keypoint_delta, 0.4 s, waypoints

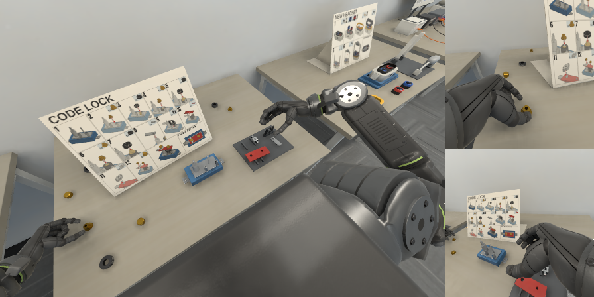R 143 356 327, -62 64 -45, -59 0 81, 45, tips 13 11 105, 18 68 105, 3 68 105, -10 68 102, -24 71 92. L -432 516 69, 45 79 42, 69 0 -73, 16, tips 13 -19 104, 13 -60 105, 5 -37 63, -8 -33 56, -18 -33 50. Base. Camera 549, 0 82 57, 100 0 0

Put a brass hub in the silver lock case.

R500500500503500497497500504t500499500i500500500m500501500r500500500 L506519505502501496496501502t500500500i500500500m500500500l500500500 B500500500
